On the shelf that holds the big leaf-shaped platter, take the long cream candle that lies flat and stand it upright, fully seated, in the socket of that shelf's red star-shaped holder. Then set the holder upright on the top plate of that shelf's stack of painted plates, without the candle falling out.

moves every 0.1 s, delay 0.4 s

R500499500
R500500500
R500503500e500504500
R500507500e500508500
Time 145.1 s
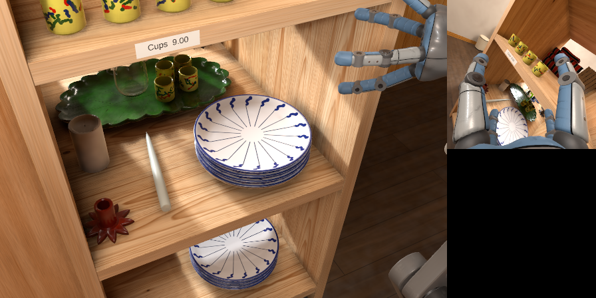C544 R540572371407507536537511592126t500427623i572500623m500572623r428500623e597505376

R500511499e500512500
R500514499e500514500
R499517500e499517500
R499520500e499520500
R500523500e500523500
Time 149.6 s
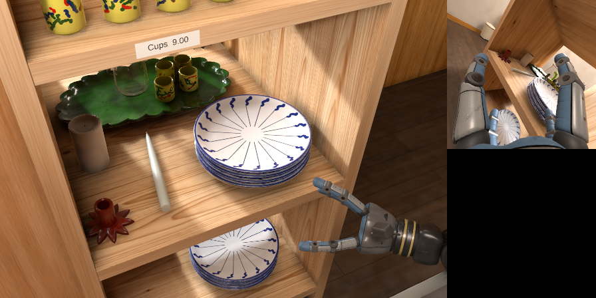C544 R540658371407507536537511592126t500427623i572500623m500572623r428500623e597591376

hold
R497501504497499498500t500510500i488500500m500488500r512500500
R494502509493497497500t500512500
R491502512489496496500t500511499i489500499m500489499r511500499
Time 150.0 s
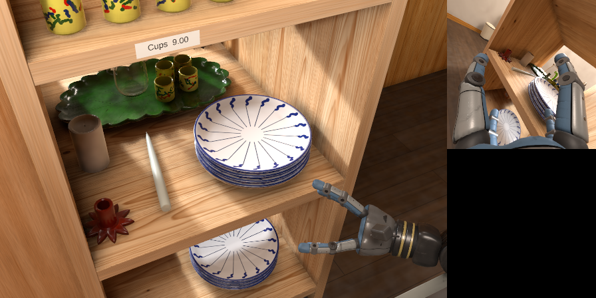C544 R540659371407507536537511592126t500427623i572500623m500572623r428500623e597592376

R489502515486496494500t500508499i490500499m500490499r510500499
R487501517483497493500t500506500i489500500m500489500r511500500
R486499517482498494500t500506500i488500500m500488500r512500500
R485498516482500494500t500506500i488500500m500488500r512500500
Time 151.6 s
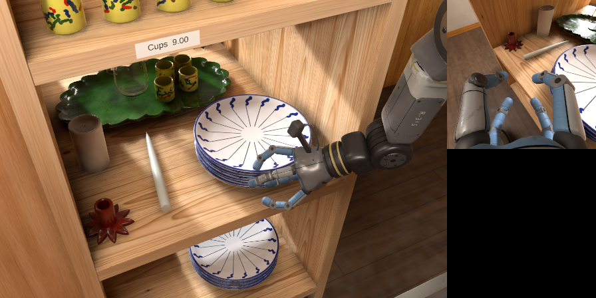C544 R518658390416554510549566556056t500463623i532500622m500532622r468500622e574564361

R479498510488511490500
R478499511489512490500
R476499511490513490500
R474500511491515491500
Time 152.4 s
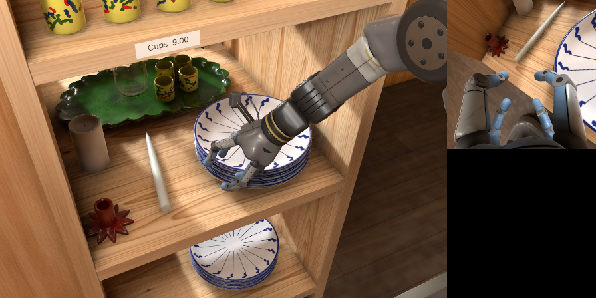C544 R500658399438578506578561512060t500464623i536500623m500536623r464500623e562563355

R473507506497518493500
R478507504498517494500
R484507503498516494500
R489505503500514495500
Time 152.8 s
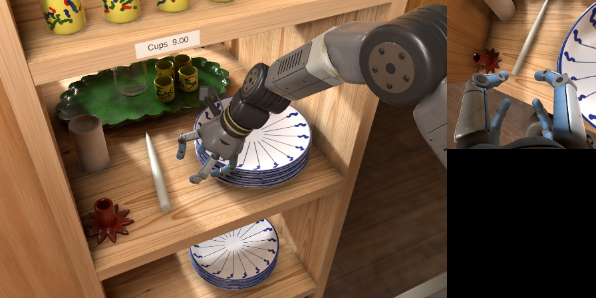C544 R488660404450586512585551487060t500463623i536500623m500536623r464500623e553569355

R493504503501512496500
R496502502501510497500
R498501502501508498500
R499501501500504499500
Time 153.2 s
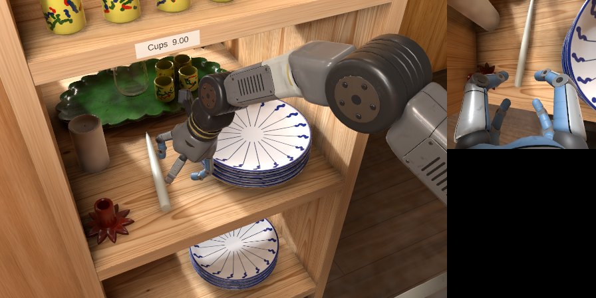C544 R479664406463591520584542465060t500463623i536500623m500536623r464500623e544577353

hold
hold
hold
hold
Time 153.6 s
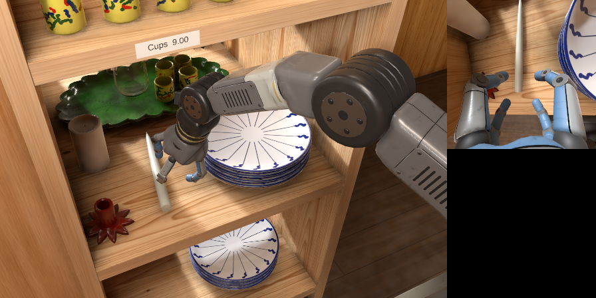C544 R477665407471592526580539455060t500463623i536500623m500536623r464500623e540581352

R501498500
hold
R501498499
R501498499
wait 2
R496509498500500499500
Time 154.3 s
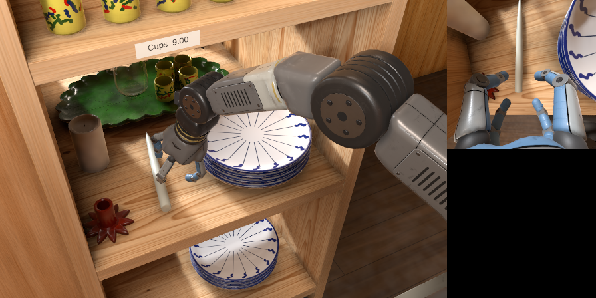C544 R477665407471592526580538455060t500463623i536500623m500536623r464500623e540582352

R492520495499499498500
R490527495498498498500
R489527496499498499500t500501500i499500500m500499500r501500500
R490525499t500505499i493500499m500493499r507500499
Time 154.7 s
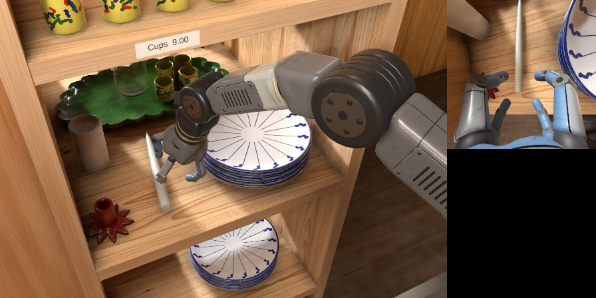C544 R477665407471592526580538455060t500463623i536500623m500536623r464500623e540581352

R493522502500499500500t500505500i495500500m500495500r505500500
R495517503t500501500i498500500m500498500r502500500
R497512503t500504500i494500499m500494499r506500499
R499506502t500504500i496500500m500496500r504500500
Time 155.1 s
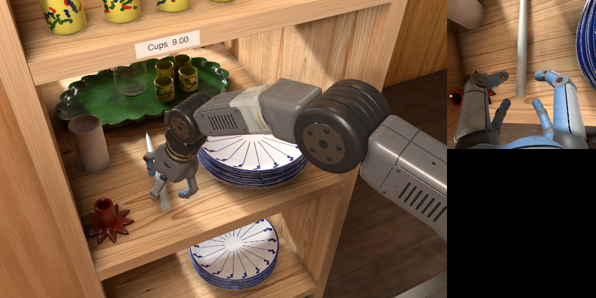C544 R473677405473593523583535456059t500464623i536500623m500536623r464500623e537592353

R500503501t500503499i495500499m500495499r505500499
Rt500507498i490500497m500490497r510500497
Rt500502500i498500500m500498500r502500500
Rt500505499i494500498m500494498r506500498
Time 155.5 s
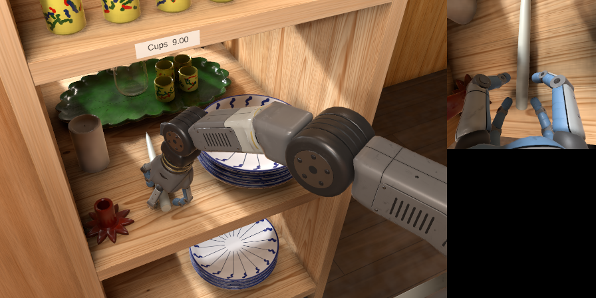C544 R471684406473593523583535456049t500469623i530500623m500530623r470500623e535603353

Rt500506501i494500502m500494502r506500502
Rt500500501i500500501m500500501r500500501
Rt500502500i496500499m500495499r505500499
Rt500505497i491500495m500489494r511500494
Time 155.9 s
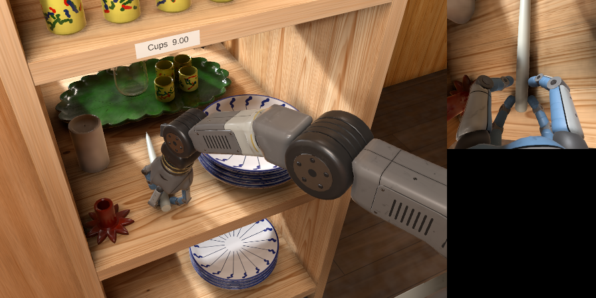C544 R470685407472593523583535456037t500474622i524500622m500524622r476500622e535605354

Rt500508496i489500494m500487494r513500494
Rt500506497
Rt500502499i495500498r511500495
hold
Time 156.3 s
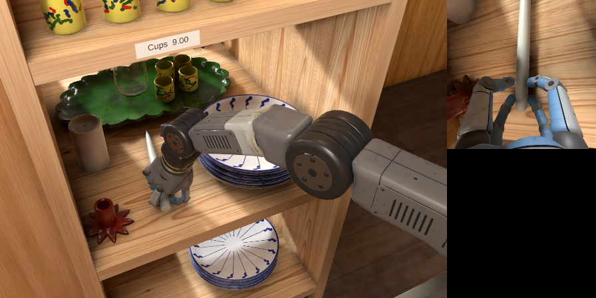C544 R470685407472593523583535456032t500477622i520500622m500522622r478500622e535605354

hold
hold
hold
hold
hold
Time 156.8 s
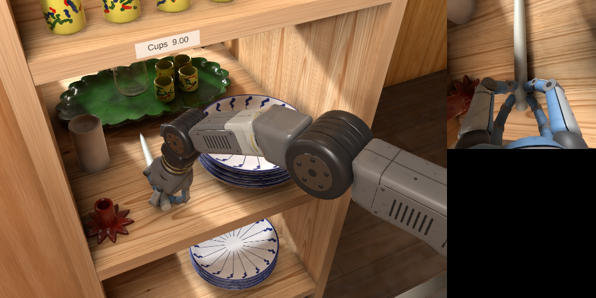C544 R470685407472593523583535456023t500483619i513500618m500520621r479500622e535605354

hold
Rm500491496
hold
hold
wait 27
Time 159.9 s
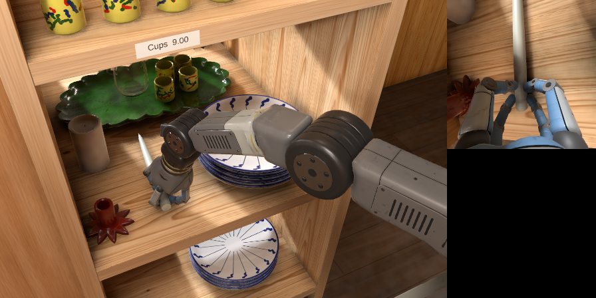C544 R470685407472593523583535456023t500483619i513500618m500520621r479500622e535605354

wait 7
R505496490500499500500
R510494478499498500500
R515495468499497500500
R518497463500496500500
R519498461500496500500
R518500464500496500500
R516501469499496499500
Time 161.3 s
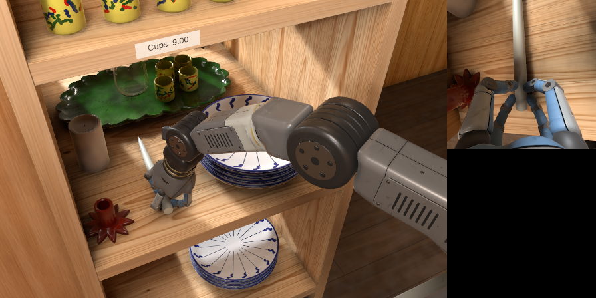C544 R472684404472593523583535457023t500483619i513500618m500520621r479500622e535597352

R513501474499497499500
R510502479
R507503485500498500500r511500495
R504501492t500496501i504500502m500496498r506500497
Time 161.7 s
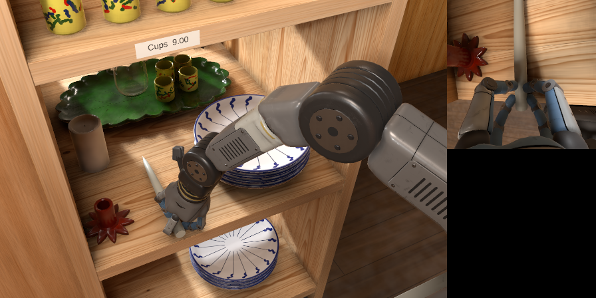C544 R479683388470593522585536462023t500483619i512500618m500520621r479500622e536581347

Rt500490503i513500504m500505500r497500500
Rt500486504i519500506m500511502r491500502
Ri517500504m500512502r490500502
Rr491500501
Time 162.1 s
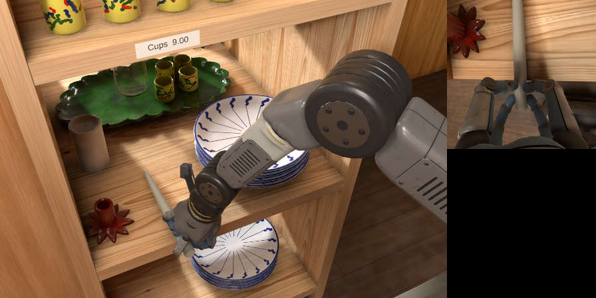C544 R484684377470593520587536466023t500483619i512500618m500520621r479500622e536577343

Rr496500500
Rt500499500i502500500m500501500
R500499501499500499500t500496500i504500500m500503500r497500500
R498499505497500495500i503500500
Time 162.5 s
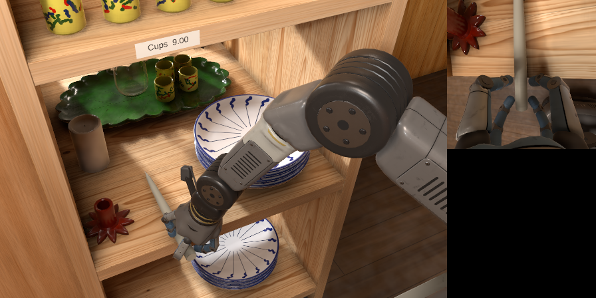C544 R484684377470593520587536466044t500471623i527500623m500528623r472500623e536576343

R496498509495499491500
R494498512493499488500
R493500513492499487500
R494501513492499488500
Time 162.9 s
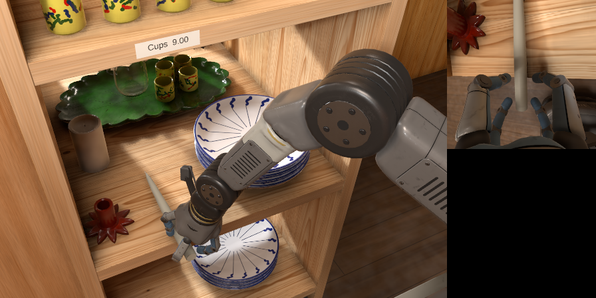C544 R484684377470594519587535466051t500468623i532500623m500532623r468500623e536577343

R495502511493499489500
R496502508495499491500
R497501506496499494500
R499500503
